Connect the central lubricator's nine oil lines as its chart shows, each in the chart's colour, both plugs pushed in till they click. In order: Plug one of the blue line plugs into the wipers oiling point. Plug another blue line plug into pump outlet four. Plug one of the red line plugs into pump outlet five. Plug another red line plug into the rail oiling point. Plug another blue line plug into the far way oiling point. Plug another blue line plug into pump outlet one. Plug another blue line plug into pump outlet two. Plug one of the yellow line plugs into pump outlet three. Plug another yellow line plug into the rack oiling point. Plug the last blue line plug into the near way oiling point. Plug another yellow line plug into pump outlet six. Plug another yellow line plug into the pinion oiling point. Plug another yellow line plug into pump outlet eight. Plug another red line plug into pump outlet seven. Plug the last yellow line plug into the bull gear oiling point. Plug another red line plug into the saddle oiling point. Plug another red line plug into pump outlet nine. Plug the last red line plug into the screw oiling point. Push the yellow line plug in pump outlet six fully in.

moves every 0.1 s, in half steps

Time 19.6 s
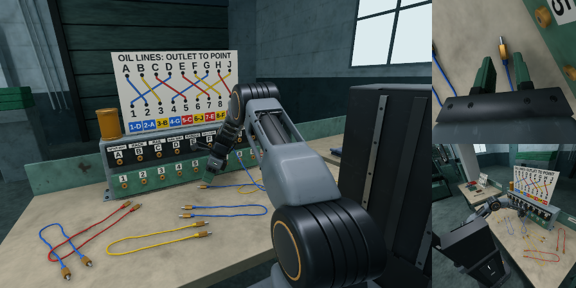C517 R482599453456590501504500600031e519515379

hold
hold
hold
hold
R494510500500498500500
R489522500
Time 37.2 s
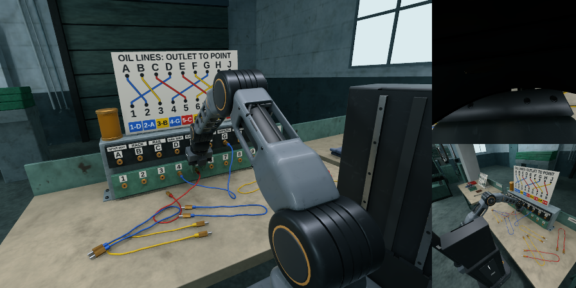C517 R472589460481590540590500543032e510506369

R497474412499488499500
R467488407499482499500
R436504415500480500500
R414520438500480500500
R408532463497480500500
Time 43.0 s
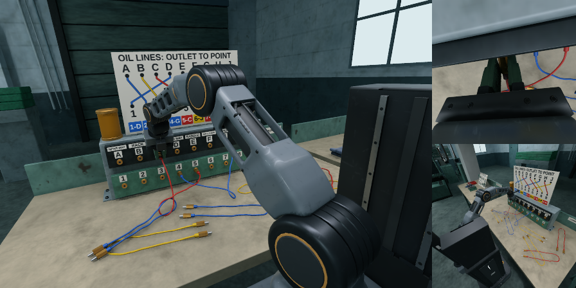C517 R439568447483590539592500540015e497505361

R492498515
R491498517
R492498515
hold
R496498507
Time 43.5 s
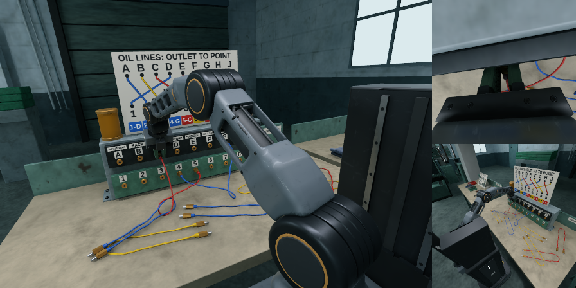C517 R439568448483591538592500540015e496507362

R497498503
R499498499
R502498496
hold
hold
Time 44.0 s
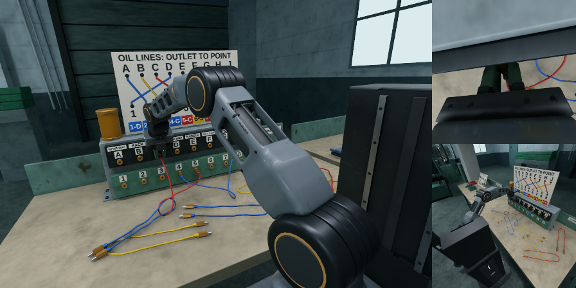C517 R439568448482590540592500540015e497505361

R500498500499500499516
R499498501
R500498503500500500500
hold
hold
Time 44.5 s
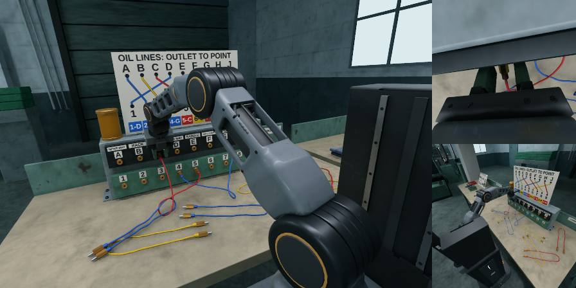C517 R439568449483590540592500540030e496506362

hold
hold
hold
R505486487
R514474471500496500500
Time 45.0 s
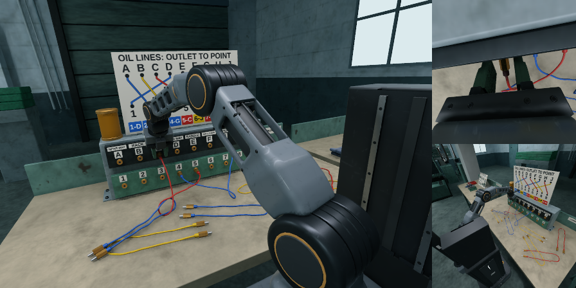C517 R440565447482590540591500540031e497504361

R533476442500478500500
R549490418500460500500
R558510415500450500500
R559528425500444500500
R555542442500446500500
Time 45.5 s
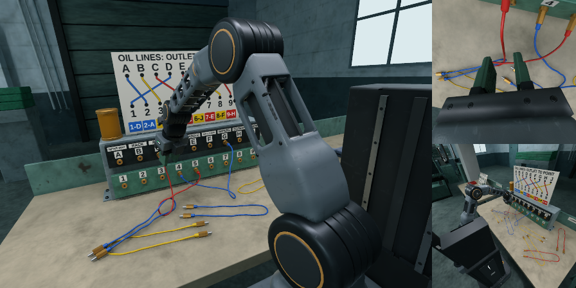C517 R451566428469590531571500571031e510489347

R554548458499448499500
R552554473497448500500
R553562483497448500500
R557572488500446500500
R558576489500446500500
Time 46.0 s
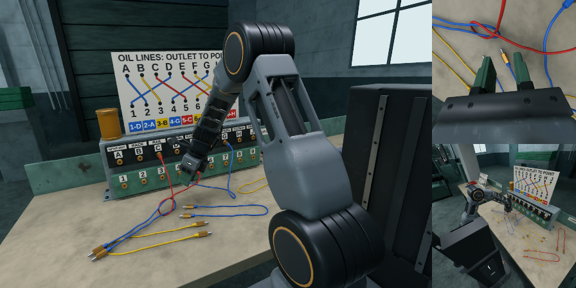C517 R466583421458590512528500596031e515489351

R544574489500454500500
R526566487500466500500
R507550490500482500500
R497534497
R496516498501498499500
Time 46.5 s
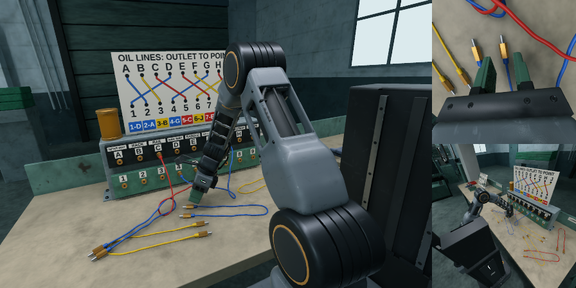C517 R472599419456590500502500600031e515496360

hold
hold
R500500500
R499502501
R493512501
R487522501499500499500
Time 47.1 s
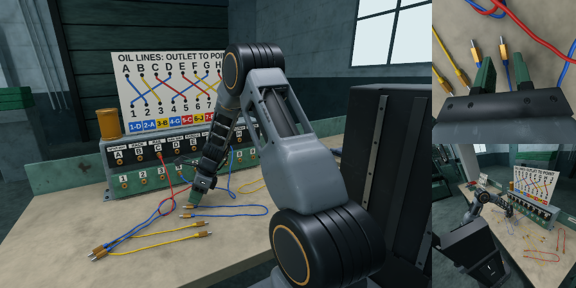C517 R471600419456590501501500600031e514496361

R484528501
R484528501500498500500
R490520501
R494510500
hold
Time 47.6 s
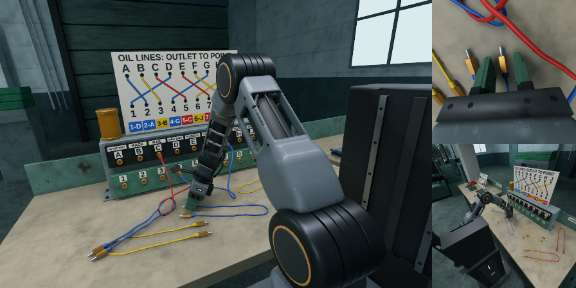C517 R468606419457590500500500600031e511500364

R500500500
R500500500500500500469
hold
R500500500
hold
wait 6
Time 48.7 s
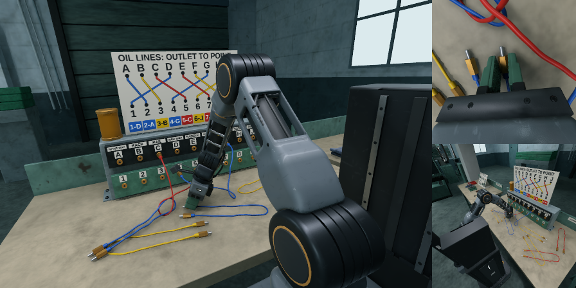C517 R468606419457590500500500600016e511500364

hold
hold
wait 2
R502480496
R506458489500504500500
R522436471500514500500
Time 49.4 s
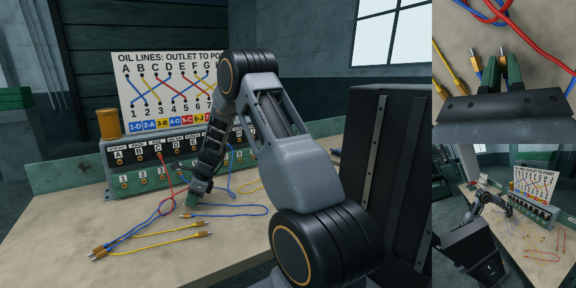C517 R469602418456590501502500600015e513497361

R539424457500524500500
R561422459500534500500
R580426471499540499500
R586430498499544499500
R580434526499546499500
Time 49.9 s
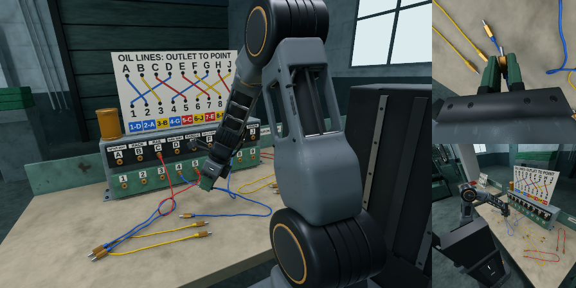C517 R484583409458590513530500595015e525482339

R549444550499542499500
R515452566499540499500
R474462574500542500500
R443472573501544499500
R422480568501544499500
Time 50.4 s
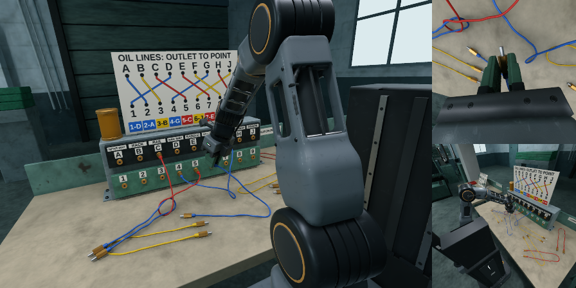C517 R489569425467590527566501575015e524483341

R413484565503542500500
R410490562501540501500
R409494561500536500500
R421500556500528500500
R438506548501520501500
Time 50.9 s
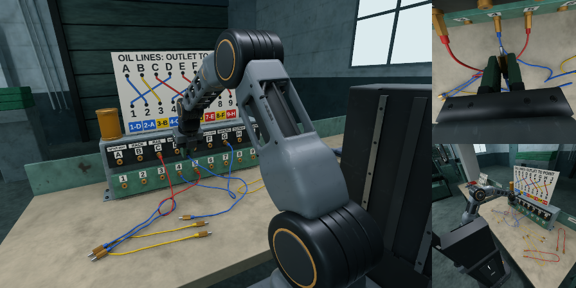C517 R466566443481591537589500546015e510493354

R459508536501510501500
R475508526
R488506514
hold
hold
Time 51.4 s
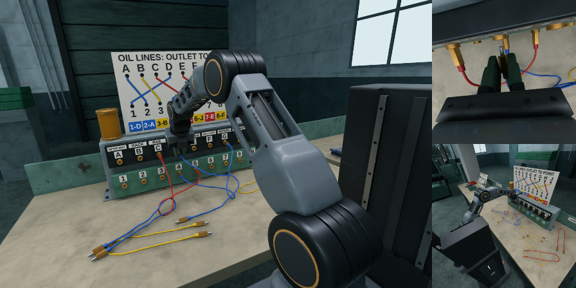C517 R458568450483590539592500540015e506499360

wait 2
R500500503
R498498504
R498500504
R497500506
R497500508
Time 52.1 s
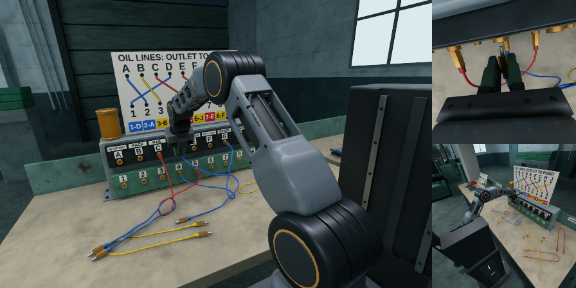C517 R457568451483590539592500540015e505499360

R495500510
R495500510
R495498510
R495500510503500500500
R494500511
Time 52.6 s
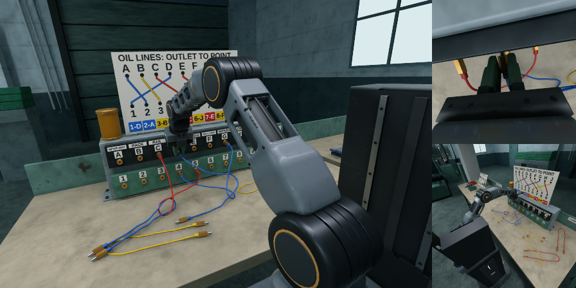C517 R456568454483590539592500540015e505501362

R494498514
R494498514
R492498515
R491500517
R492500515
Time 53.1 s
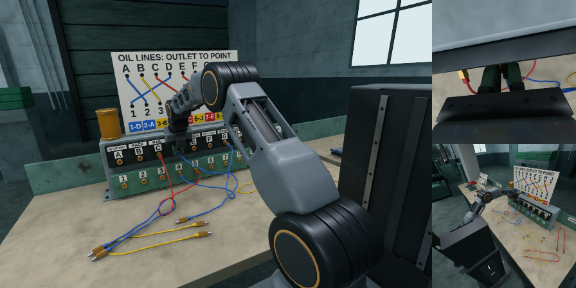C517 R455568456483591539592500540015e504504364

R494498511
R496498507
R497498503
R500498500
R500498497
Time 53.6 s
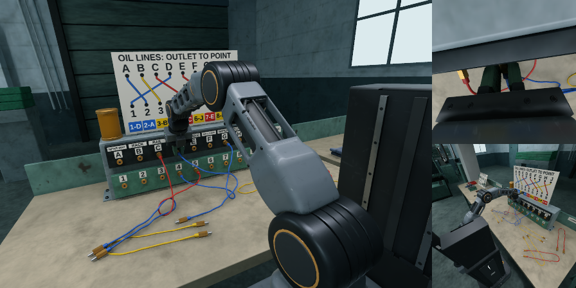C517 R455568456483590540592500540015e504503364

hold
hold
R500498500500500500516
R499498501
hold
hold
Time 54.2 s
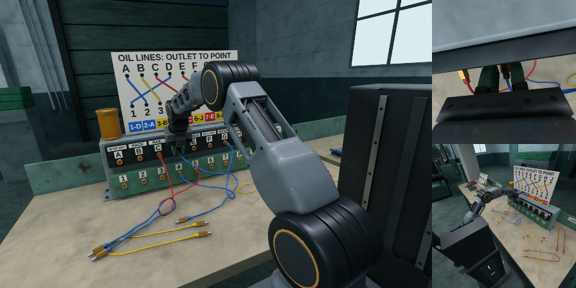C517 R455567456483590540592500540025e504503364

hold
hold
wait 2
R508484485
R515470464499494501500
R526474431499470501500
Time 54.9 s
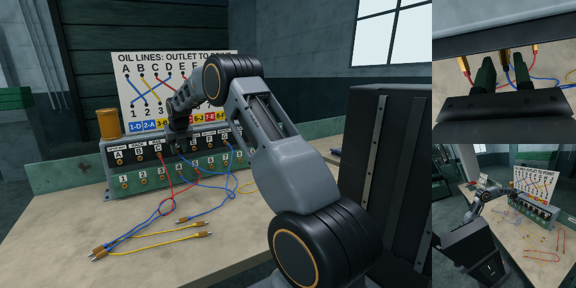C517 R457564452482590539591500542031e506499360

R535488406500446500500
R536504401500434500500
R531516408500430500500
R527528414499428499500
R525536416497426500500
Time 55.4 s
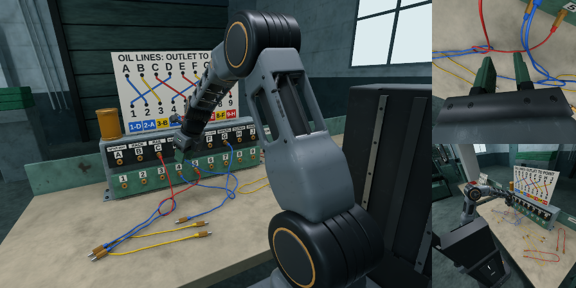C517 R465566427463590523551500586031e517486346

R521548420497426500500
R516560427499426501500
R513576432499424501500
R513586441500426500500
R507586455500438500500
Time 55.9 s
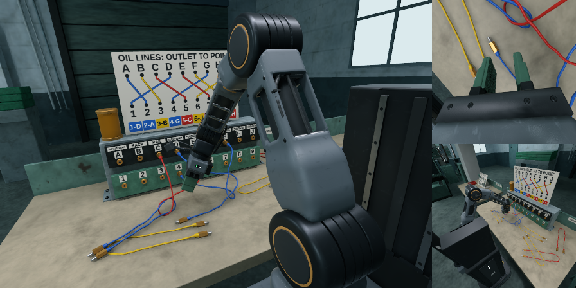C517 R469585407457590492482500598031e517488349

R498580466500450500500
R494562479499470499500
R492540488
R495518494500498500500
hold
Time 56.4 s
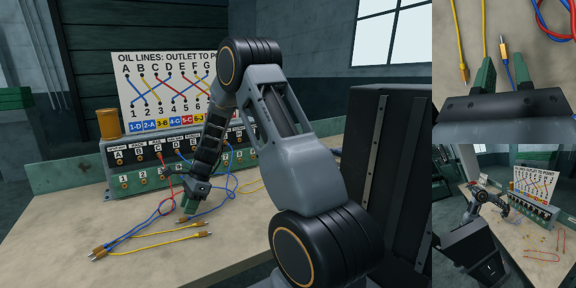C517 R468599402461590482459501591031e512494357

hold
R496512498
R489524497
R486528494500498500500
R487524495
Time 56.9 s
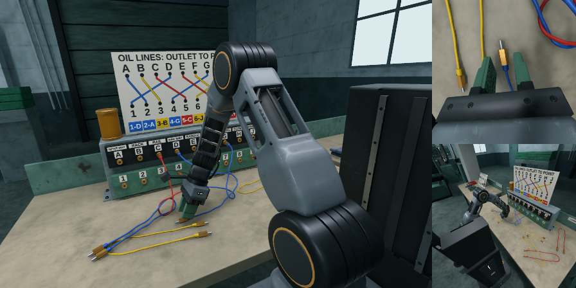C517 R466604401461590481458501591031e510496359

R490518495
R494510497
R499504499
hold
R500500500500500500469
hold
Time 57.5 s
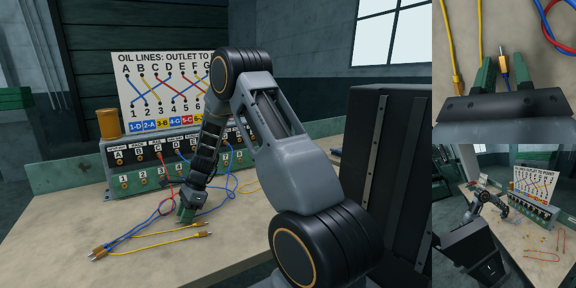C517 R464606401461590481458501591031e509497360

R500502500
hold
hold
hold
hold
hold
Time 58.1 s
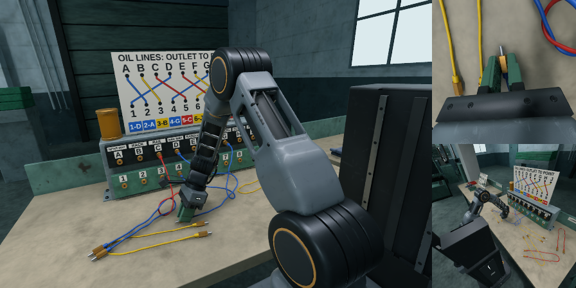C517 R464607401461590481458501591015e509498360

R500478497
R499450493501504501500
R495422486501516501500
R491402479500530500500
R483392470499540499500
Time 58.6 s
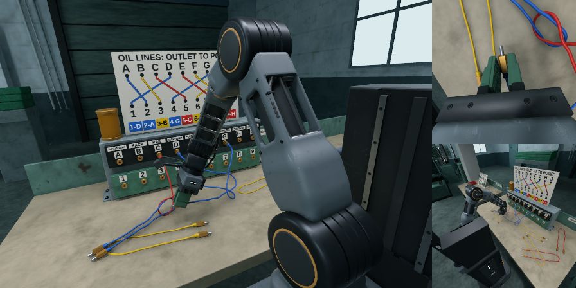C517 R463587397458590489474500597015e513489348

R473392462499546499500
R459408459500550500500
R443426460500552500500
R426452471500550500500
R414478488500548500500
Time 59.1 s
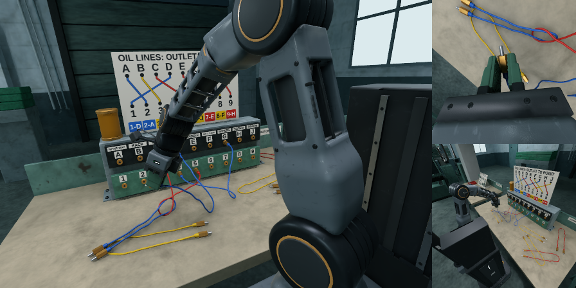C517 R447567387458590510521499598015e519480328

R412504512499550501500
R413518533500552503500
R419528554501552501500
R424536571500554500500
R430544583500556500500
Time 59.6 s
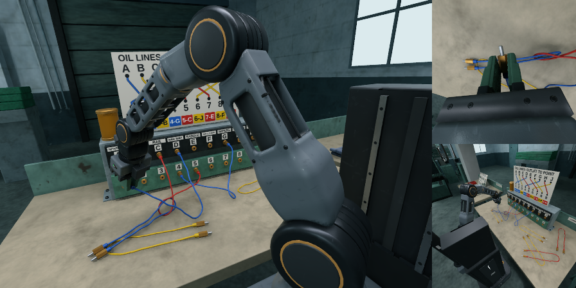C517 R425573400467590528565500576015e502488338

R434548593500556500500
R439552593501552501500
R448554590503546500500
R458552578501536499500
R468546563500526500500
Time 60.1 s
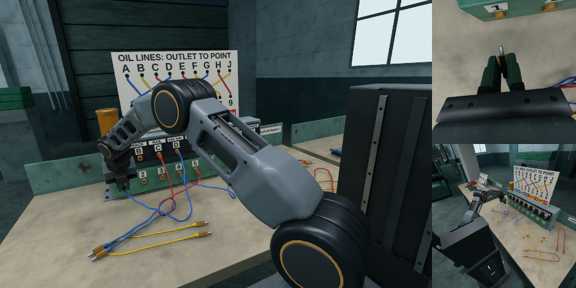C517 R410587423482590539590499543015e482510353

R482538545
R491530528500504500500
R497518514500502500500
hold
hold
hold
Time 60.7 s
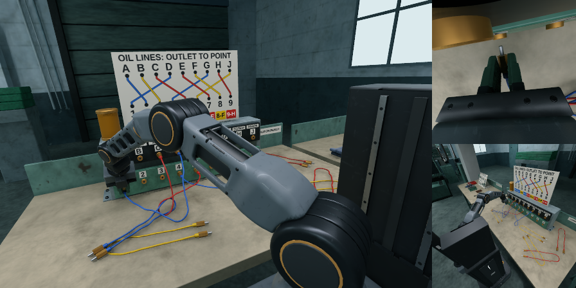C517 R408592429483590540592500539015e478520357

R501500501
R501500501
R501500504
R500502506
R498502507
R496500507
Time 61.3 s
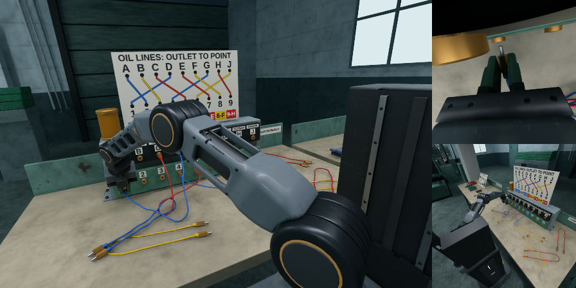C517 R408592430483590540592500539015e478521358

R495498510
R495498510
R495500510
R495500513
R495500513
